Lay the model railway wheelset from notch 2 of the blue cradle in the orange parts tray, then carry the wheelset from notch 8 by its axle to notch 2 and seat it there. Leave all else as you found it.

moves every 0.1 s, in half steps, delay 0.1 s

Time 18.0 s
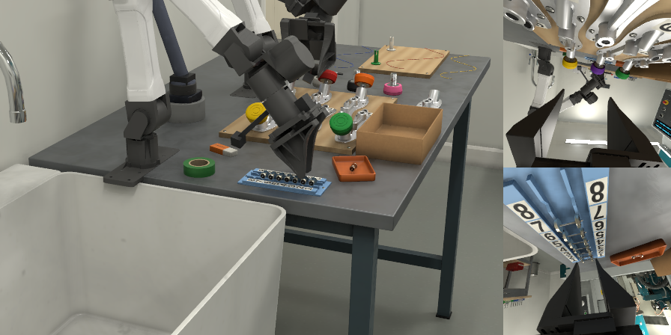C521 R525641611559578479537497593029 L526620711471526408595496469075

R477424509492496484500
R476436510491498482500
R482452509490498480500
R485472507493498485531
R490488503494500490500
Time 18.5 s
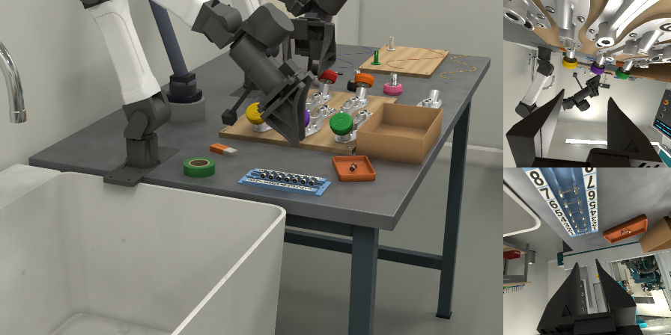C521 R522626613569569476535498594029 L526620711471526408595496469075

R495494503
R498498501498500497500
hold
R499500503
hold
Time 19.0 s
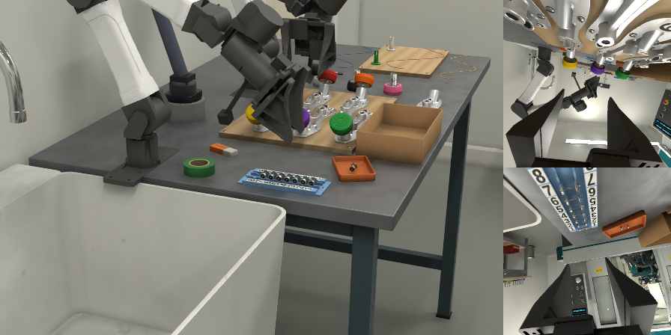C521 R521625613572565475535498594060 L526620711471526408595496469075

hold
hold
hold
hold
hold
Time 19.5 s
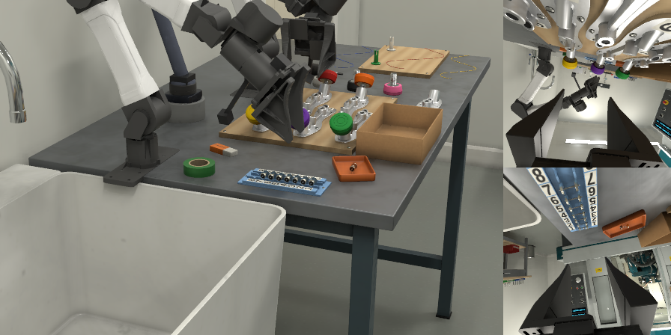C521 R521624613572565475535498594060 L526620711471526408595496469075

hold
hold
hold
hold
hold
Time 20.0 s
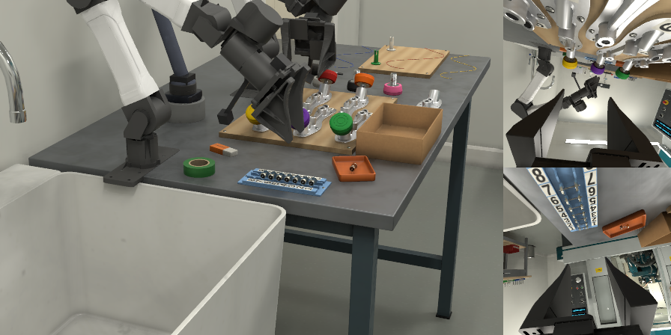C521 R521624613572565475535498594060 L526620711471526408595496469075

done
